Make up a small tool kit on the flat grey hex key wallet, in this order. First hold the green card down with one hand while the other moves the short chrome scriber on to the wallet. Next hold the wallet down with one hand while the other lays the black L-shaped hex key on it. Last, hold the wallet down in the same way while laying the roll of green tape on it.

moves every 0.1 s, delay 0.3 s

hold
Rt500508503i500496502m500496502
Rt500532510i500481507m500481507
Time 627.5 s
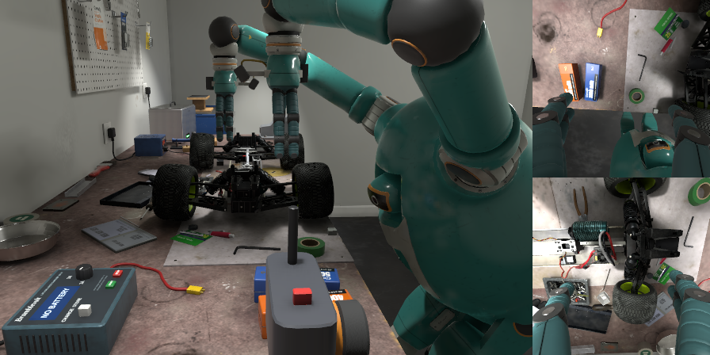C515 R474539502500600500506500400126t500425646i512574647m488574647e518493560 L507532426500600500493500600126t500575645i512426647m488426647e544489363

Rt500565508i500458510m500458510
Rt500590493i500446508m500446508
Rt500588476i500449502m500449502
Ri500468499m500468499
hold
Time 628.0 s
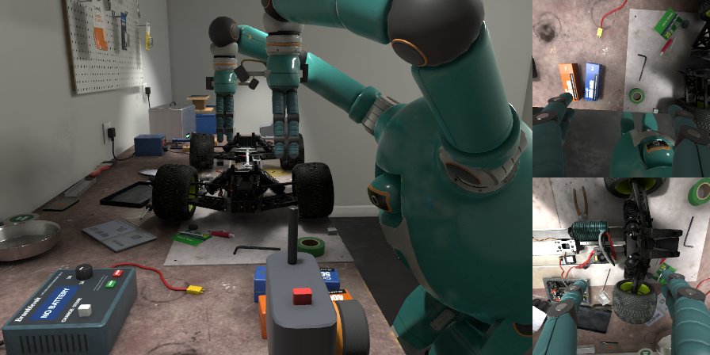C515 R474539502500600500506500400044t500480656i512542656m488542656e518493560 L507532426500600500493500600126t500575645i512426647m488426647e544489363

Rt500519487
Rt500516489
Rt500516488i500487499m500487499
Rt500515488
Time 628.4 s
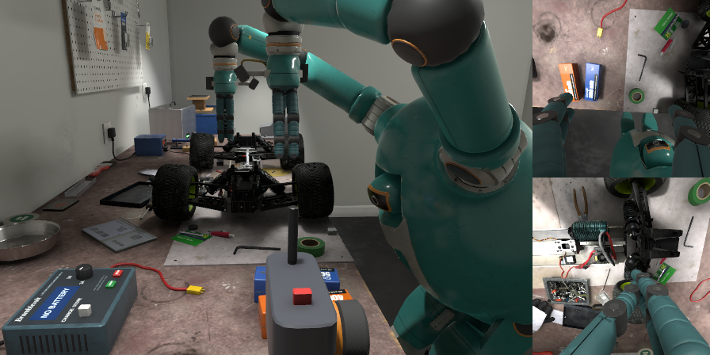C515 R474539502500600500506500400000t500522643i512523657m488523657e518493560 L507532426500600500493500600126t500575645i512426647m488426647e544489363

Rt500516487i500487499m500487499
Ri500493499m500493499
Rt500519484i500492499m500492499
Rt500520483
Rt500520484
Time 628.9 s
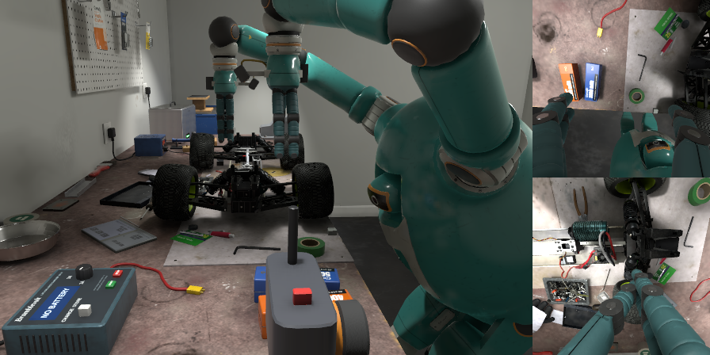C515 R474539502500600500506500400000t500519645i512522658m488522658e518493560 L507532426500600500493500600126t500575645i512426647m488426647e544489363

Rt500520483
Rt500521482i500493499m500493499 Lt500499500i500501500m500501500
R501501497501499502500t500520482 Lt500491500i500509500m500509500
R502502492503497505500t500519483 L499500500t500488500i500512500m500512500
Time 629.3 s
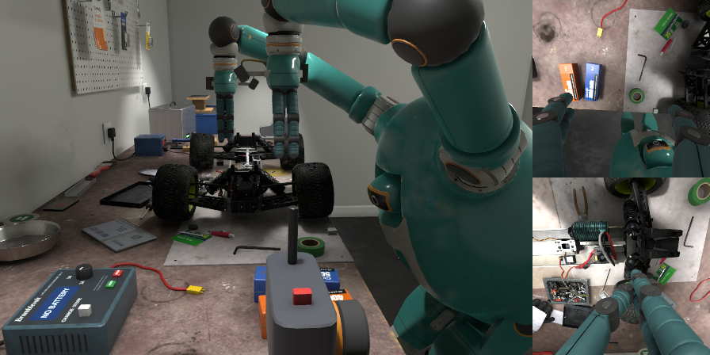C515 R474539502500600500506500400000t500518644i512522658m488522658e518493560 L507532426500600500493500600126t500575645i512426647m488426647e544489363

R503503486505494509500t500522480i500494499m500494499 L498501500t500489500i500511500m500511500
R504504481507492512500t500521481 L495503501501501500500t500491500i500511500m500511500
R505506478508491513500t500517485 L492505502t500493500i500511500m500511500
R506508476509491513500t500518483i500495500m500495500 L488506503502502500500t500494500i500511500m500511500
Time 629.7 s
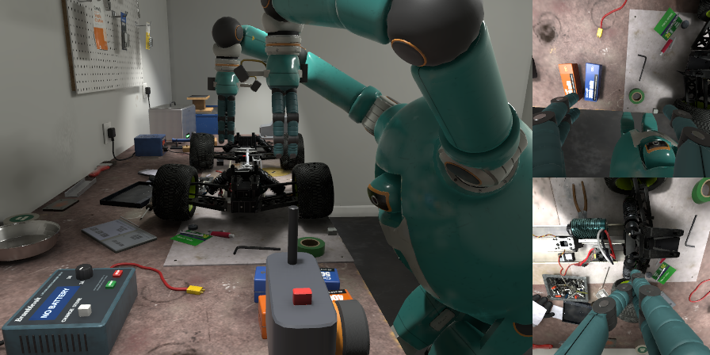C515 R474540498490599505512506401000t500518644i512522658m488522658e518492559 L506532427500600500493500600108t500563646i512438647m488438647e544489363

R506509474509491513500 L485507504502502500500t500494500i500511500m500511500
R505510472510492512500t500521481 L482509504502502500500t500494500i500511498m500511498
R505511471510492511500t500516484 L479511505502503500500t500493500i500511494m500511494
R505513470509493510500t500516484i500496500m500496500 L477511506503504501500t500492499i500512488m500512488
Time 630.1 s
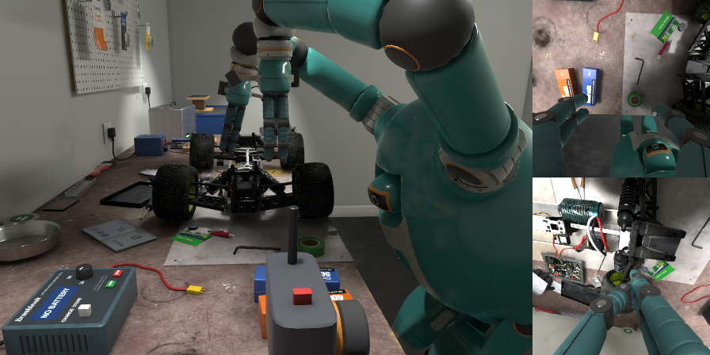C515 R477543487470594515522523405000t500519642i512523658m488523658e517489551 L501535428500600503496497600087t500556646i512451647m488451647e541490364

R505516470509494509500t500515485i500496500m500496500 L476512507503504501500t500491498i500512485m500512485
R505517468509495508500t500515484 L476512508502504500500t500491495i500511489m500511489
R504518468509495507500t500515485i500495500m500495500e499501456 L475513509501504500500t500491491i500511494m500511494e486504514
R503519468509495506500i500496500m500496500 L475513510501505500500t500490488i500510498m500510498
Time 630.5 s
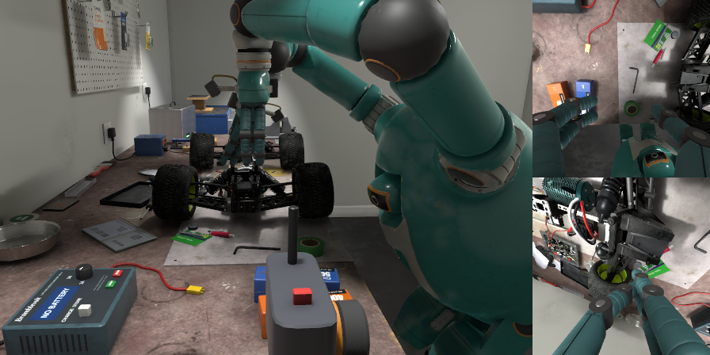C515 R478549474454585525527540412000t500520641i512524658m488524658e515487535 L490540431500600507502493600062t500546645i512467634m488467634e536493367

R502521469509495506500t500514486 L476512512500506501500t500488488i500512500m500512500
R499523470509494506500t500515486i500495500m500495500 L476512513499506500500t500490492i500505500m500505500
R495523474510492507500t500514487i500496500m500496500 L476514515498506500500t500492496i500505500m500505500
R491522478512490509500 L477516518497507500500t500494499i500503500m500503500
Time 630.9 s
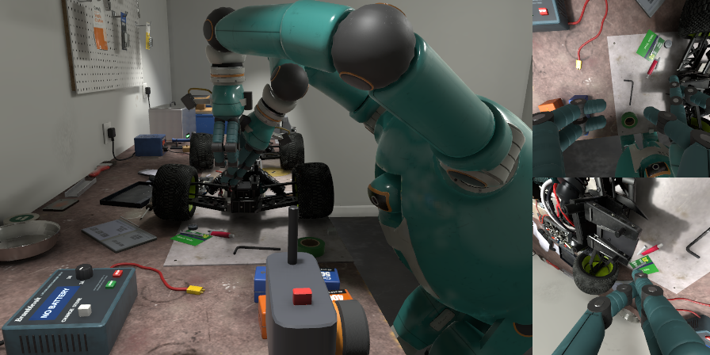C515 R480556462445578532528553420000t500520640i512524658m488524658e515490515 L481545435501600508509492599040t500534634i512477631m488477631e529496374

R488521484513489511500i500495500m500495500 L478518520496507500500t500495500
R484520491512488512500i500496500m500496500 L479519521497507500500t500493500
R482518497512488512500t500513488i500496500m500496500 L481523523498507501500t500494500
R481516501511489512500t500514488i500495500m500495500 L483526524499506502500t500495500
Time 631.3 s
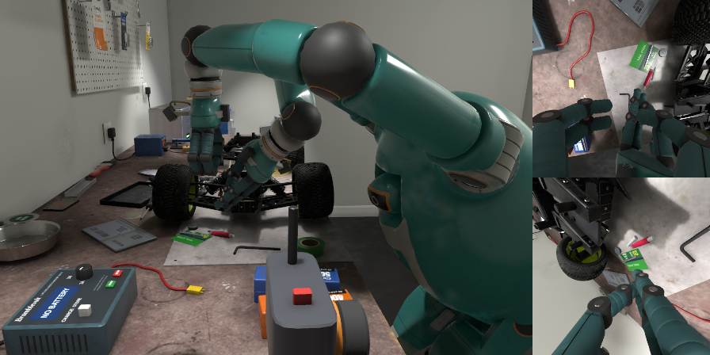C515 R475567452429561535530572437000t500520640i512525658m488525658e516497499 L469553443503600503520497598025t500525630i512482631m488482631e520500386

R483513503510490512500t500513489i500496500m500496500 L485528523500506501500t500500499i500501499m500501499
R485512504508491510500t500514488 L485529523501505502500t500497498i500504498m500504498e490514523
R488512504506493508500t500513489 L486530523502504502500t500499499i500501499m500501499
R491512503505495506500i500495500m500495500 L488530522503504502500t500496499i500503499m500503499
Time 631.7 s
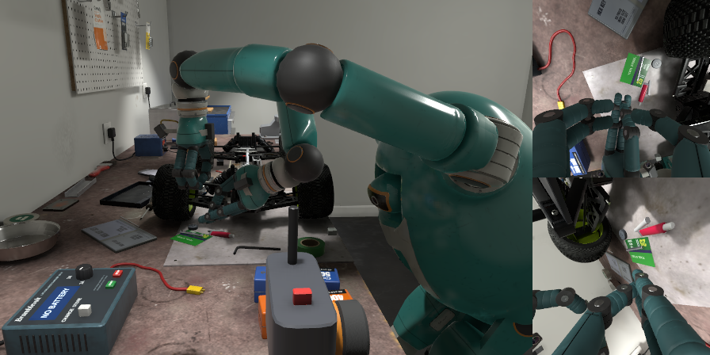C515 R466573452414541531524586454000t500520640i512525658m488525658e517502492 L462565453502600501529498596020t500520629i512483630m488483630e514506398

R494512502503497504500t500513489 L490528518502504502500t500499501i500498501m500498501
R497512501502498502500e500508494 L492524514502503502500
R499512500501499501500t500512490i500497499m500497499e501506494 L494519510
R500510500i500496499m500496499 L496515506501501501500
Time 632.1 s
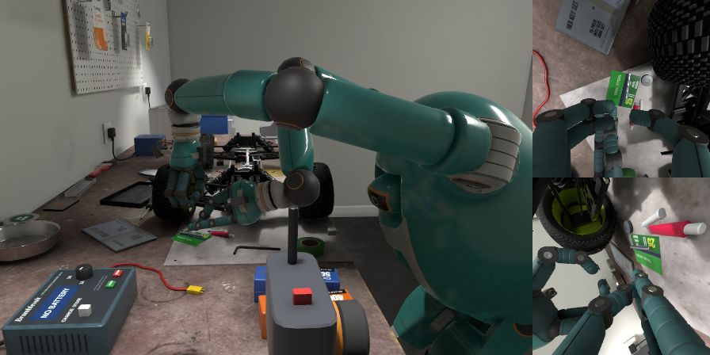C515 R463578453409532527520590461000t500520640i512525658m488525658e516506490 L457576461500600504534496594015t500518628i512485629m488485629e510514406

R500507500t500512490i500495499m500495499 L498514504
Rt500511491i500491498m500491498 L500514502
L500510501
Ri500492498m500492498
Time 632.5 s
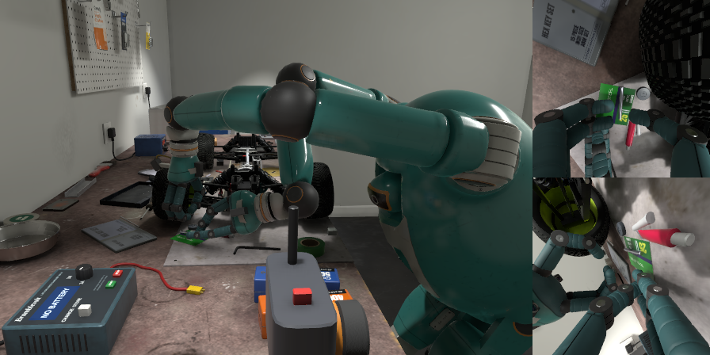C515 R462582453409531527520590462000t500522639i512524657m488524657e516509488 L455585465499600505536495593018t500518629i512483630m488483630e509518409

Ri500491498m500491498
Rt500512490i500493499m500493499
Rt500514487i500489498m500489498
R499502501t500510491 L501503500
R498506501500501500500t500511489 L501508500
R498508501 L501512500
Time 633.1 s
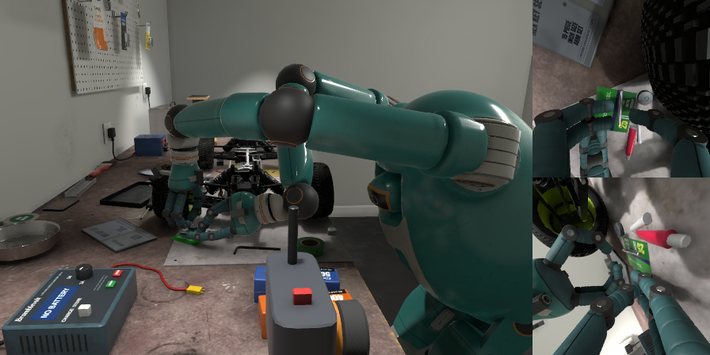C515 R462582453409531527520590462000t500522639i512522656m488522656e516509488 L455586465499600506536495593018t500518629i512483630m488483630e509519409

R499507500t500510491i500494500m500494500 L501512500
R500504500t500511490 L501510500
R500504500t500513490i500494500m500493500 L500508500
R500503500t500517487i500492499m500490499 L500506500
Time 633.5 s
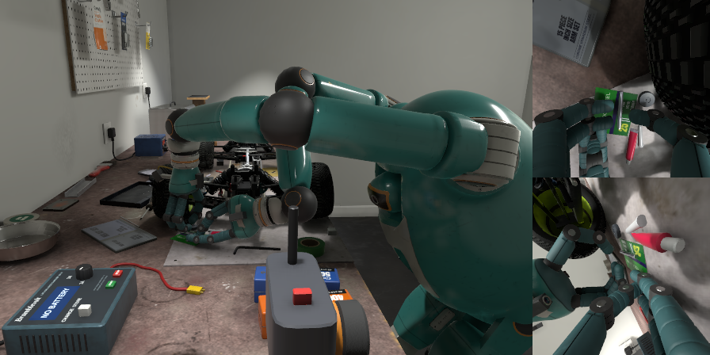C515 R462584454409531528520590462000t500522639i512520656m488521656e516511488 L456590465499600506536495593018t500518629i512483630m488483630e508521408

Rt500515490i500491499m500491499
Rt500517488 L499502500
R500501501t500516489i500492499m500490499 L499502500
Rt500516489m500489499 L500503500
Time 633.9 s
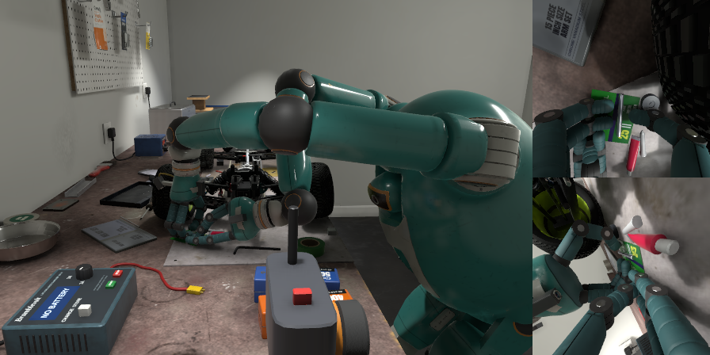C515 R462585453409531528519590462000t500521640i512519657m488522657e516512488 L456593465499600506536495593018t500518629i512483630m488483630e508523408

Rt500517488
Rt500515490m500490499 Lm500499501
Rt500514490m500492499 Lm500499502
Rm500491499
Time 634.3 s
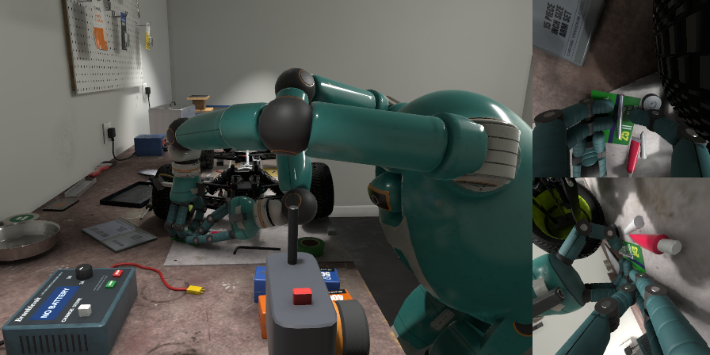C515 R462584454409531528519590462000t500523641i512520657m488524658e516511488 L456593465499600506536495593017t500518629i512483630m488484630e508523409

Rt500513491i500490499m500490499
Rt500514491m500489499 Lt500499500i500500501
Lt500495500i500504500m500504501
Rt500513491i500494499m500489499 L500502500
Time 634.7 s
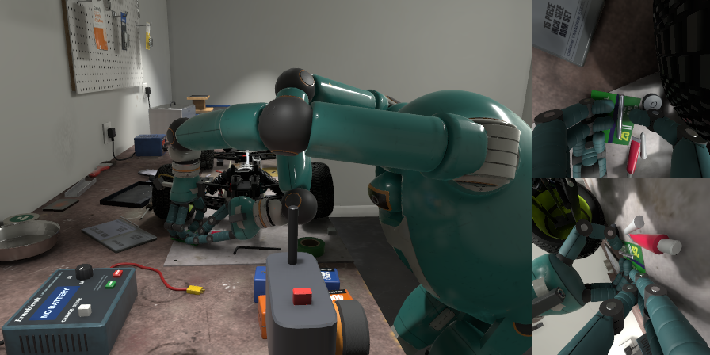C515 R462584454409531528519590462000t500523642i512521657m488525658e516511488 L456593465499600505536495593017t500518629i512483630m488484630e508523409

R500502500t500512492i500492499 Li500505500m500504501
Ri500491499m500490499 Lt500497500i500505500m500504501
Ri500493499m500488499 L500501501t500497500i500505500m500504501
R500502500i500491498m500489499 Lt500497500i500505500m500504501
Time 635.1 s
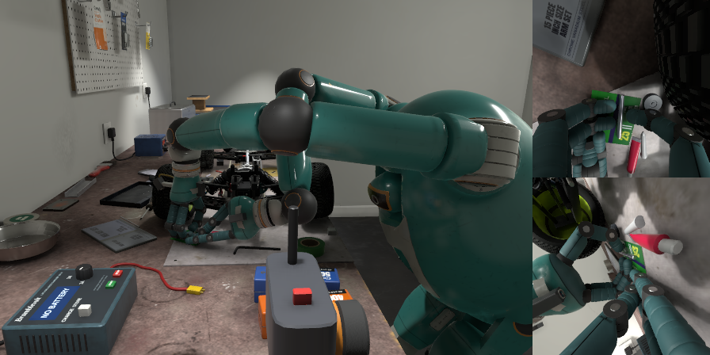C515 R462584454409531528519591462000t500524642i512521657m488526658e516511488 L456593465499600505536495593009t500513629i512487630m488487630e508523409

Ri500487498 Lt500497500i500505500m500504501
Ri500486497 Lt500496500i500505500m500504500
R500501499m500489499 Lt500501500i500500501m500500501
Ri500488498 Lt500499498i500501499m500500499
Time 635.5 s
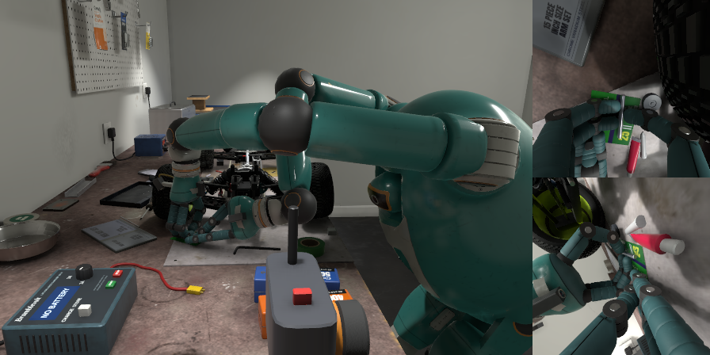C515 R462584454409531528519591462000t500523643i512521658m488525658e516511488 L456593465499600505536495593002t500511630i512492631m488492630e508523409

R501502500 L500502500t500498497i500502498m500501499
Lt500497498
Lt500497499m500502500
R500501500
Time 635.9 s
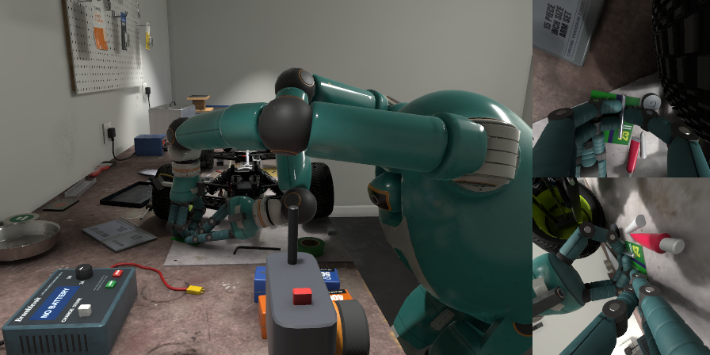C515 R462584454409531528519591462000t500522643i512521658m488525658e516511488 L456593465499600506536495593001t500510629i512493630m488492630e508523409

hold
R500502500 L500501500
hold
L500497500
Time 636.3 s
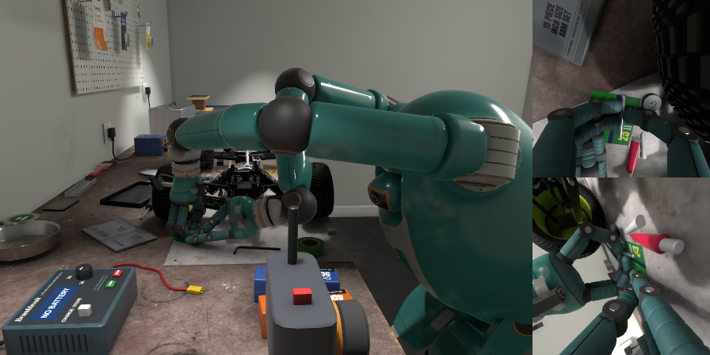C515 R462584454409531528519590462000t500522643i512521658m488525658e516511488 L456593465499600506536495593001t500510629i512493630m488492630e508523409

L500490500
Ri500487497 L502481497501497501500
Ri500486497 L506475493503492502500t500496498i500503498m500503498
Ri500484496 L509473487506482503500
Ri500487498 L510473481508471504500t500495497i500504498m500504498
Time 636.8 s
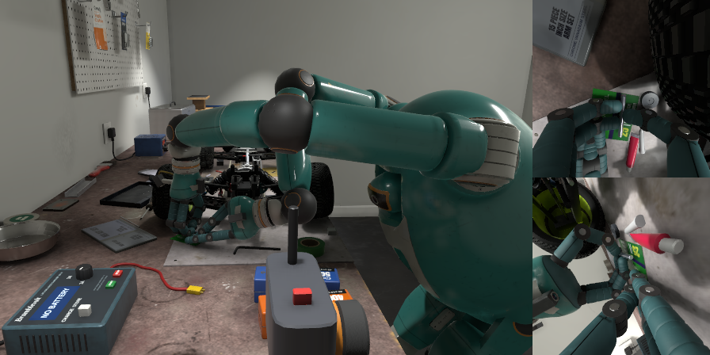C515 R462584454409531528519590462000t500522643i512521658m488525658e516511488 L457588464498600507533495594001t500510629i512493630m488492630e509520407

Ri500489498 L498479483509464504500
L479491489508461502500
L461503496507460500500
L449511501505460499500
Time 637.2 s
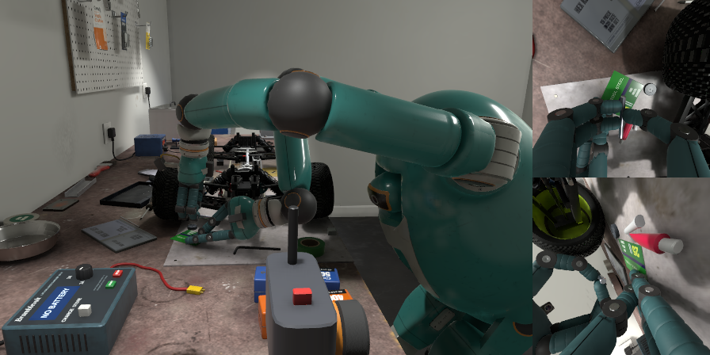C515 R462584454409531528519590462000t500522643i512520658m488525658e516511488 L457577458487598515489484598000t500510629i512493630m488493630e513512393

Ri500487497 L446512501504460499500
Ri500486497 L450509498505460500500
R500502500i500485497 L460506495506463502500
Ri500484496 L472503493506468502500
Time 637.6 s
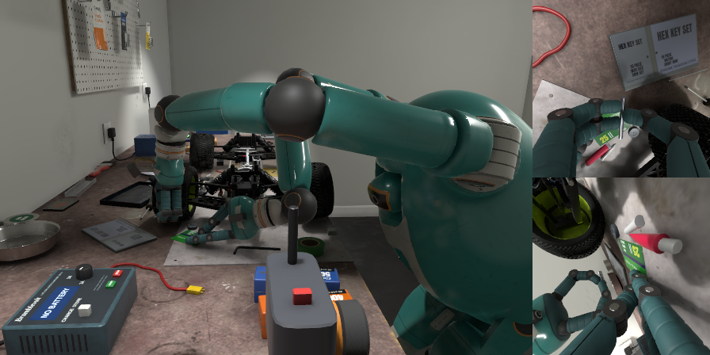C515 R462584454409531528519590462000t500522643i512520657m488525658e516511488 L436581457480597512435478573000t500510629i512493630m488493630e509518405

R500501500i500483496 L481505493505477502500
Ri500482495 L488511496503486502500
Ri500487497 L493512499502493501500
R500501500i500489498
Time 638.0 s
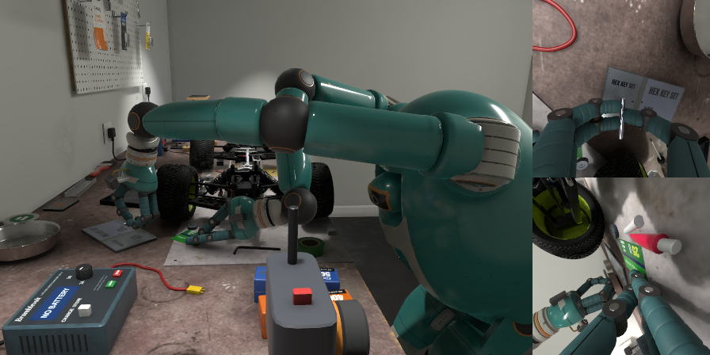C515 R462584454409531528519590462000t500522643i512520657m488525658e516511488 L424584454473596510412471538000t500510629i512493630m488493630e508524416

R500501500i500494499
Ri500491499
R500502500
Rm500490499 L499503500500500501500
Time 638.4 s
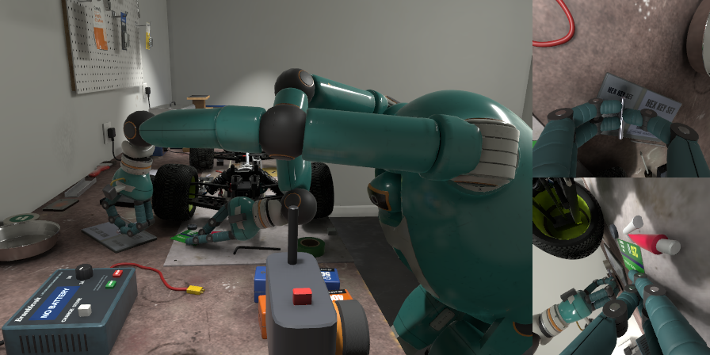C515 R462584454409531528519590462000t500523642i512519657m488525658e516512488 L423586454473596511411471534000t500510629i512493630m488493630e508526418

Ri500494499 L497508501500499502500
Ri500493499 L497512501
Rm500489499 L497511501500499501500
Ri500494499 L498508500
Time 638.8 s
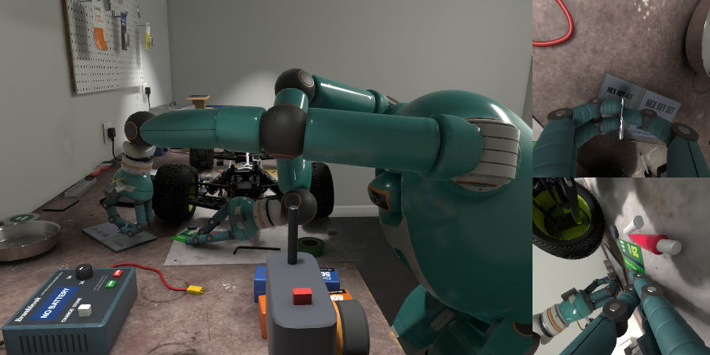C515 R462584454409531528519590462000t500523643i512519657m488526658e515512488 L422587454471595510411469533000t500510629i512493630m488493630e507527417

L499506500
L499504500t500498499i500502499m500502499
Lt500499500i500501500m500500501
Ri500491498 Lt500502500i500498500m500498500
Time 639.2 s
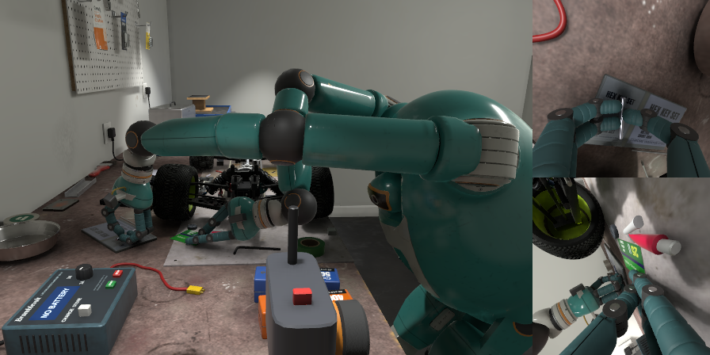C515 R462584454409531528519590462000t500523642i512519657m488525658e516512488 L422591454470595510411469533000t500510629i512493630m488493630e507529418

Lt500503500i500497500m500497500
R500501500i500490498 Lt500505500i500495500m500495500
Lt500504500i500493501m500493501
R500501500 Li500493501m500492501
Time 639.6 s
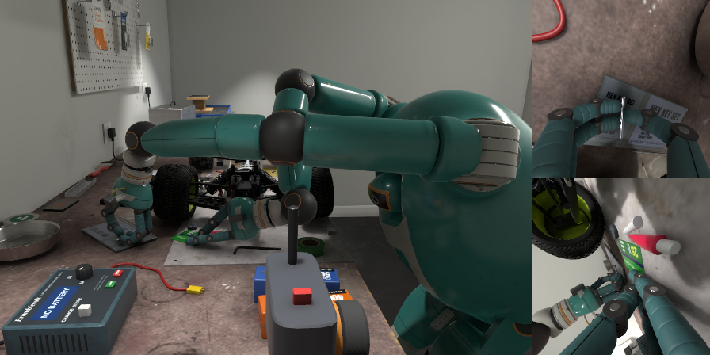C515 R462585454409531528519590462000t500523642i512518657m488525658e516512488 L422591454470595510411469533003t500512630i512492630m488492629e507529418

R500502500 Li500493501m500492502
Li500494501m500493502
Li500495501m500494502
Li500498500m500494502
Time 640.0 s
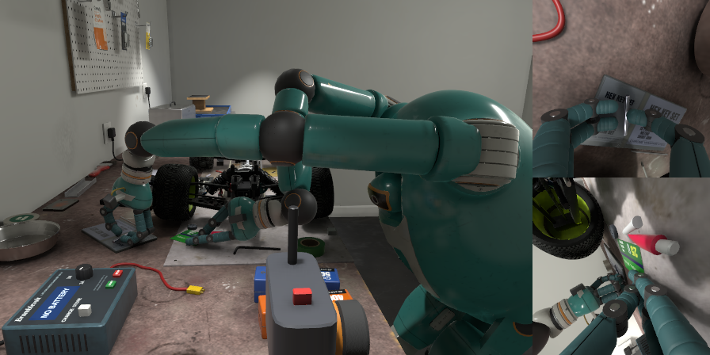C515 R462585454409531528519590462000t500523642i512518657m488525658e515512488 L421591454470595510411469533012t500515629i512486630m488487630e507529419

Li500502500
hold
Lm500495502
hold
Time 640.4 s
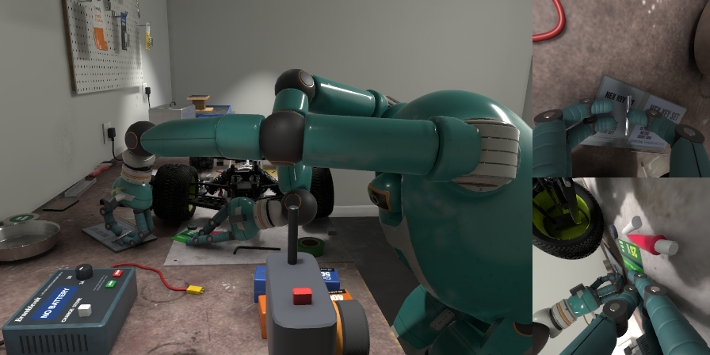C515 R462585454409531528519590462000t500523642i512518657m488525658e515512488 L421591454470595510411469532014t500516629i512483631m488486630e507529419

R499496500 L501498500i500501500m500495503
R499488500 L501490499
R496482499497502498500 L503484494501502499500m500498502
R491482496494503495500 L509483487503504497500m500503499
R484486493492505492500 L516486479504508495500t500503500i500497500m500501498
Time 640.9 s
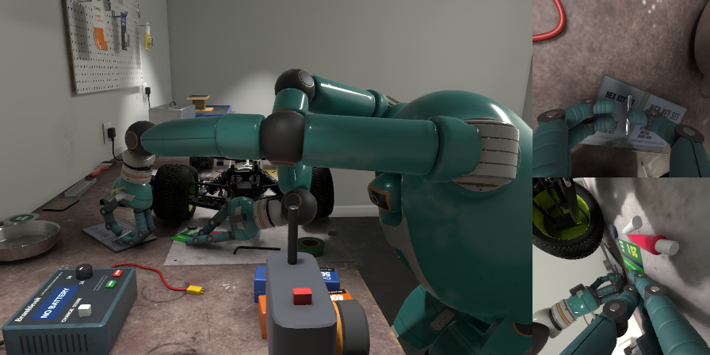C515 R462584454409531528520590462000t500523642i512519657m488525658e516510489 L422590454471595510411469533015t500516629i512485631m488482632e507528418

R475489492488507488500 L523490470505512493500m500501498
R469490495487506486500 L529495467506515492500e508490449
R464489501488503486500 L533498470505517493500
R461488510491500488500 L535499477503519495500
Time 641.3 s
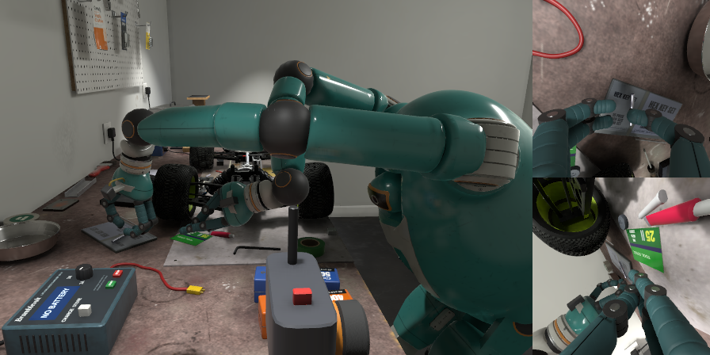C515 R455577451416546530527582449000t500523642i512519657m488525658e514507494 L429583445478596518413473541017t500517630i512484631m488483631e509523402

R459485519494496489500t500511492i500491498m500490498e490497528 L535500484501520497500
R459485526498492490500t500511493m500490498e492495531 L534502491499521499500
R458483531501489492500t500510493i500491497m500490497 L534503498498521500500
R459485534502488492500m500488497 L535505502496520501500
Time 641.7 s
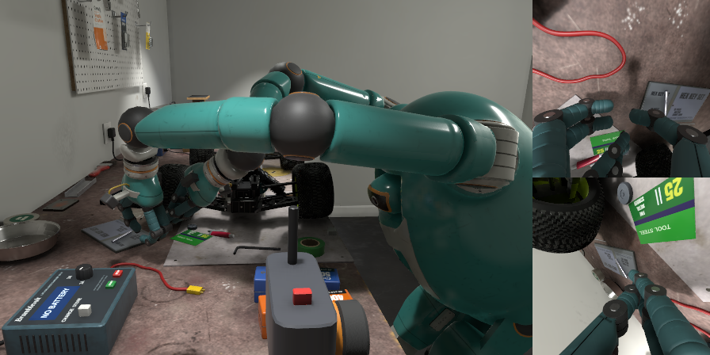C515 R441572453426563524539569439000t500523642i512519657m488525658e509507505 L442582436490596527424476560019t500518630i512483631m488483631e514520383

R460483535503487493500i500492498m500490497 L534503506494520502500
R461487536502487493500t500510493i500492499m500488497 L535502509493521503500
R462490535501488493500t500509493m500488498 L537502511493522503500
R465497530497489493500t500509492i500492500 L541501512492523502500
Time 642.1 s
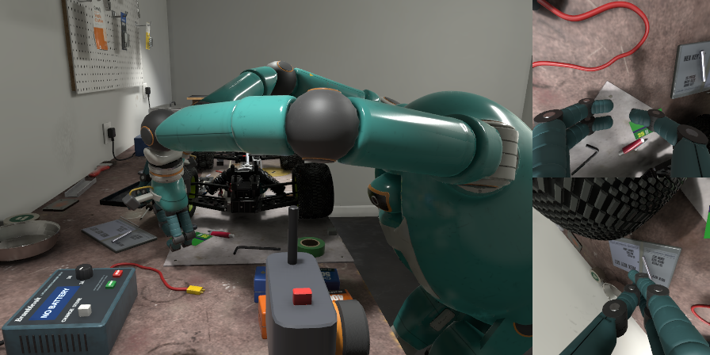C515 R422565466433573514557563447000t500524642i512518656m488523657e505508518 L457583435496597524446478581019t500518630i512483631m488483631e519517375

R470506522491492493500t500509493i500489498m500489499 L545499514491524502500
R477516515485496494500t500510491i500490499m500486498 L545497515491523501500e501486506
R485525506481498495500t500511491i500491498m500490499 L541497514491520500500e499486510
R491529501481500497500i500492499m500488499 L533500512493516500500
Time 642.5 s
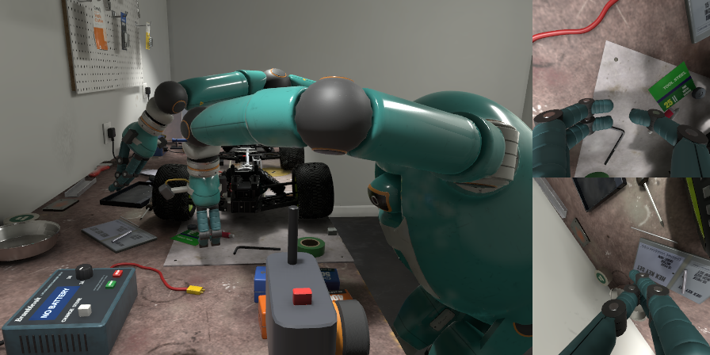C515 R407563480440580501571554456000t500524641i512520657m488522656e502516522 L475584440498599513478487597019t500518630i512483631m488483631e521513373

R495529498485501498500t500512490i500492499m500489499 L524506508495511499500
R498525497490501499500t500512489m500490499 L514509504497506499500
R499520498i500492499m500490499 L506511502499503499500
R500513500499500500500t500512489i500493499m500491499 L502510501
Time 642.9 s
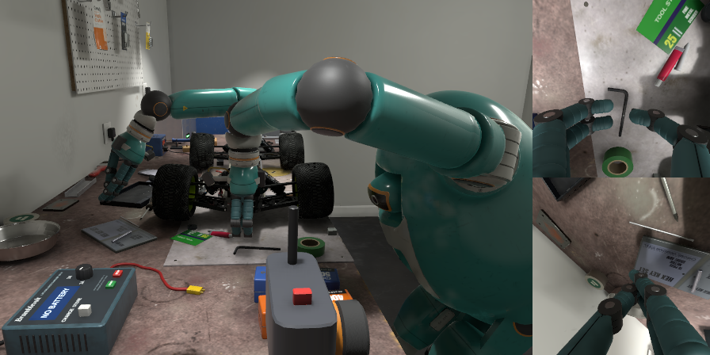C515 R401575481446581476576534444000t500523642i512520657m488523657e500527525 L492584446499600501508499600019t500518630i512483631m488483631e520509377

R500506500t500511490i500494499m500492499
R500501500m500493499
hold
Rt500515486
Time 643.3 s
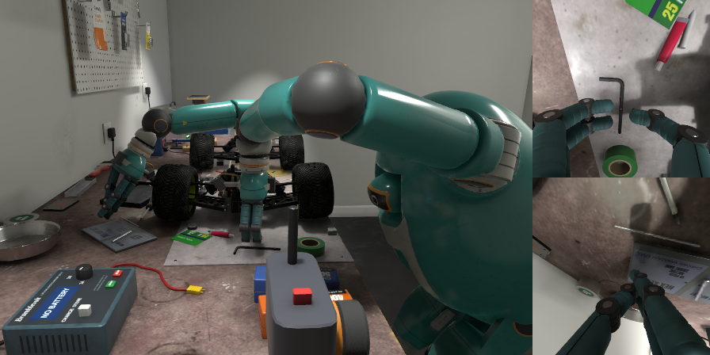C515 R400581481446580474575532443000t500522641i512520657m488523658e500530526 L494588446500600500510500599019t500518630i512483631m488483631e519511378

R500502500 L500503500
R500506500m500493499 L500509500
R500508500t500513488 L500513500
R500508500t500513489m500492499 L500513500
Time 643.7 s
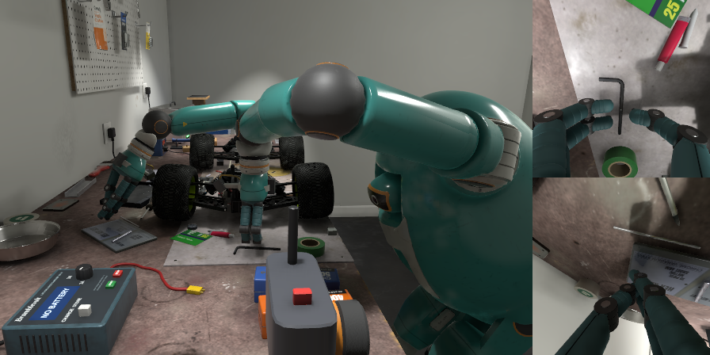C515 R401581481446580474575532443000t500523641i512520657m488523657e500530526 L494588446500600500510500599019t500518630i512483631m488483631e519511378

R500506500t500511491i500494498 L500511500
R500505500500500499500t500513490i500494498m500491499 L500509500
Rt500513491i500492498 L500507500
Ri500493499m500490499 L500505500500500500500
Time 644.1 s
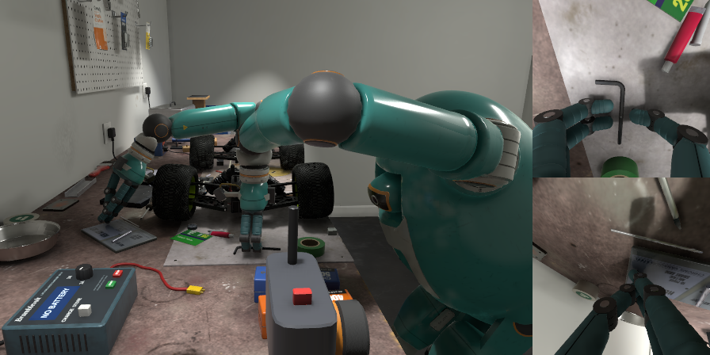C515 R401583481446580473575532443000t500522641i512518657m488522657e500532527 L494593446500600500510500599019t500518629i512483630m488483630e518514378

R499503501t500514490m500490499 L500504500
Rt500518486i500490498m500490499 L499502500m500500501
Rt500517487i500491499m500491499 Li500500501
Rt500517487m500491499 Lt500501501
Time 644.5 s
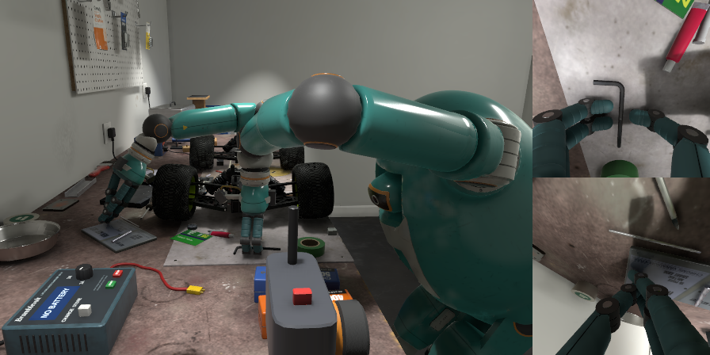C515 R401583481446580473576531442000t500523641i512518656m488523658e500532526 L494593447500600500510500599019t500518629i512482630m488482630e518514378

Rt500516488m500492499 L500501500t500496501i500504501m500504501
R500503500t500515489m500490499
Ri500489498 Lt500496500i500505500m500505500
Ri500488498 Lt500496500i500505500m500505500
Rt500516488 Li500505500m500505500
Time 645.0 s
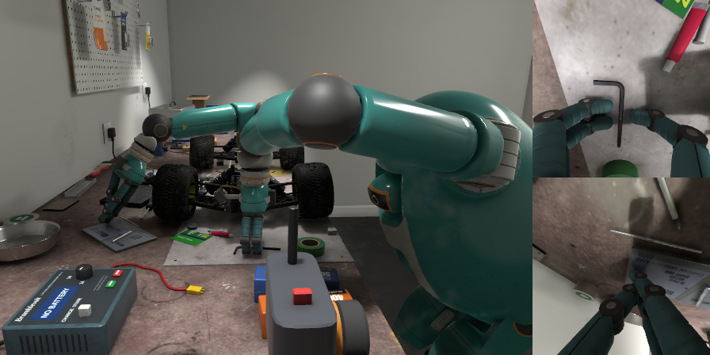C515 R401583481446580473576531442000t500524642i512519657m488524658e500532526 L494593447500600500510500599016t500517629i512484631m488484631e518514378

Rt500516489i500489498m500490499 Lt500497500i500505500m500505500
Ri500491498 Lt500497500i500505500m500505500
Rt500514490 Lt500497500i500505500m500505500
R500502500t500513491i500489498m500490499 Lt500496500i500505500m500505500
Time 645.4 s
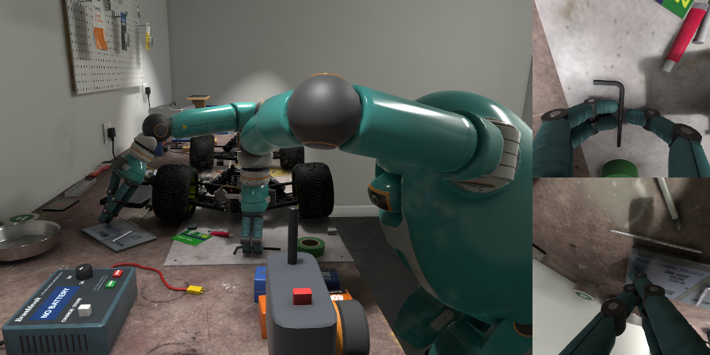C515 R401583481446580473576531442000t500524642i512519657m488525658e500532526 L494593447500600500510500599006t500513629i512489630m488489630e518514378

Rm500489499 Lt500501500i500499500m500499500
R500503500i500490499 Lt500499499i500501499m500500499
Lt500498498m500501498
Lm500502499
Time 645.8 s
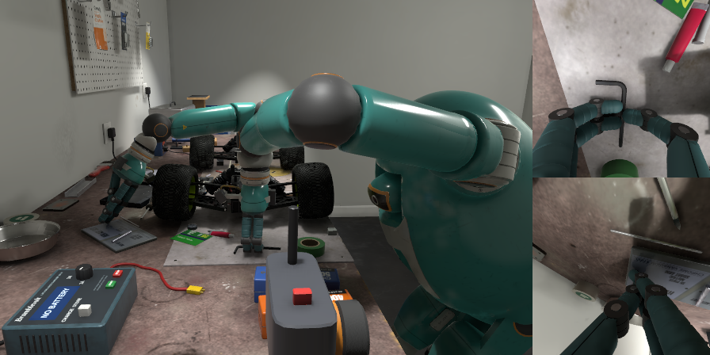C515 R400583481446580473576531442000t500524642i512519657m488526658e500532526 L494593447500600500510500599000t500511629i512493630m488493630e518514378

Ri500492499m500490499 Li500502499
Ri500491499
Ri500490498
Ri500488498m500489499
Ri500485497m500488499 L499498500
L499491500
Ri500484497m500489499 L495485500501503500500t500497499
